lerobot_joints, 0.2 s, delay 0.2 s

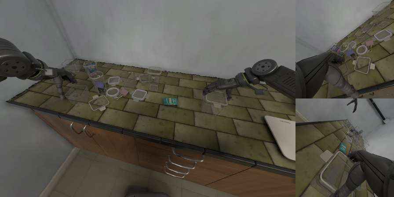R joints 88 68 -89 79 125 -68 -70, 538 -354 94, 8 3 -100, 30 95 6, 81, tips 13 -19 98, 18 99 99, 4 99 100, -11 98 98, -24 89 85. L joints 131 77 -117 119 80 -70 43, 485 326 194, 0 0 -100, -100 0 0, 81, tips 13 10 103, 18 -89 104, 3 -90 105, -11 -90 102, -24 -88 86. Torso joints 723. Base. Head 0 45. Camera 135 -1 486, 71 0 -71, 0 -100 0
{"right_j1.pos": 88.2, "right_j2.pos": 67.8, "right_j3.pos": -88.7, "right_j4.pos": 79.0, "right_j5.pos": 125.0, "right_j6.pos": -68.4, "right_j7.pos": -69.8, "right_grip.pos": 100, "right_thumb_x.pos": 13.3, "right_thumb_y.pos": -18.8, "right_thumb_z.pos": 98.1, "right_index_x.pos": 18.0, "right_index_y.pos": 99.4, "right_index_z.pos": 98.8, "right_middle_x.pos": 3.5, "right_middle_y.pos": 98.7, "right_middle_z.pos": 100.2, "right_ring_x.pos": -10.6, "right_ring_y.pos": 97.8, "right_ring_z.pos": 98.1, "right_little_x.pos": -23.6, "right_little_y.pos": 89.1, "right_little_z.pos": 84.5, "left_j1.pos": 131.4, "left_j2.pos": 77.3, "left_j3.pos": -116.7, "left_j4.pos": 118.8, "left_j5.pos": 79.6, "left_j6.pos": -70.0, "left_j7.pos": 43.1, "left_grip.pos": 100, "left_thumb_x.pos": 12.6, "left_thumb_y.pos": 10.3, "left_thumb_z.pos": 103.3, "left_index_x.pos": 17.7, "left_index_y.pos": -89.0, "left_index_z.pos": 104.3, "left_middle_x.pos": 3.3, "left_middle_y.pos": -89.5, "left_middle_z.pos": 105.2, "left_ring_x.pos": -10.5, "left_ring_y.pos": -90.1, "left_ring_z.pos": 102.1, "left_little_x.pos": -23.7, "left_little_y.pos": -87.9, "left_little_z.pos": 85.7, "t1.pos": 722.8, "forward.pos": 0.0, "left.pos": 0.0, "turn_left.pos": 0.0, "pan.pos": -0.2, "tilt.pos": 44.8}

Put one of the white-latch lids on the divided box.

{"right_j1.pos": 86.5, "right_j2.pos": 67.9, "right_j3.pos": -88.8, "right_j4.pos": 79.0, "right_j5.pos": 125.3, "right_j6.pos": -66.5, "right_j7.pos": -71.4, "right_grip.pos": 100, "right_thumb_x.pos": 10.4, "right_thumb_y.pos": -16.6, "right_thumb_z.pos": 98.4, "right_index_x.pos": 18.0, "right_index_y.pos": 92.9, "right_index_z.pos": 101.6, "right_middle_x.pos": 3.9, "right_middle_y.pos": 96.2, "right_middle_z.pos": 100.9, "right_ring_x.pos": -9.8, "right_ring_y.pos": 91.6, "right_ring_z.pos": 100.1, "right_little_x.pos": -23.6, "right_little_y.pos": 89.0, "right_little_z.pos": 84.6, "left_j1.pos": 131.4, "left_j2.pos": 77.3, "left_j3.pos": -116.8, "left_j4.pos": 118.8, "left_j5.pos": 79.6, "left_j6.pos": -70.0, "left_j7.pos": 43.2, "left_grip.pos": 100, "left_thumb_x.pos": 12.6, "left_thumb_y.pos": 10.3, "left_thumb_z.pos": 103.3, "left_index_x.pos": 17.7, "left_index_y.pos": -89.0, "left_index_z.pos": 104.3, "left_middle_x.pos": 3.3, "left_middle_y.pos": -89.5, "left_middle_z.pos": 105.2, "left_ring_x.pos": -10.5, "left_ring_y.pos": -90.1, "left_ring_z.pos": 102.1, "left_little_x.pos": -23.7, "left_little_y.pos": -87.9, "left_little_z.pos": 85.7, "t1.pos": 723.0, "forward.pos": 0.0, "left.pos": 0.0, "turn_left.pos": 0.0, "pan.pos": -0.2, "tilt.pos": 44.8}
